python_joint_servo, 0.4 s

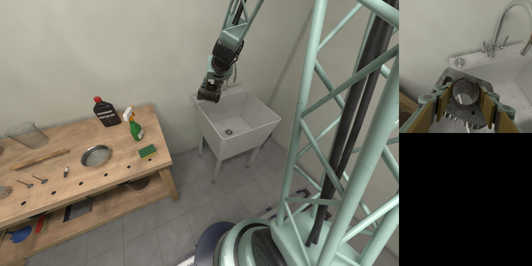R joints -6 22 121 38 -3 -28, 845 79 1159, 63 4 -77, -4 -100 -8, 58. Torso joints 156. Base. Camera 60 205 1584, 67 -4 -74, -6 -100 0
arm.servo_j([-0.110, 0.383, 2.111, 0.668, -0.049, -0.497])
arm.gripper.move(0.058)
torso.move(0.156)
base.move(0.000, 0.000, 0.000)

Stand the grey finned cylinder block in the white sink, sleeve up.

arm.servo_j([-0.080, 0.419, 2.173, 1.126, -0.205, -0.767])
arm.gripper.move(0.049)
